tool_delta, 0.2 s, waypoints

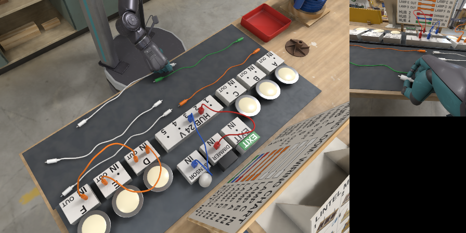R -8 764 654, 49 85 20, 38 0 -92, 0, tips 17 36 105, 20 56 103, 7 32 70, -8 28 67, -17 29 60. Base. Camera 769, 1 87 49, 100 -1 0

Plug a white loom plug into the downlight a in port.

R509500487500497498501t503518487i503484488m500500500r499500496l502500503 B500500500
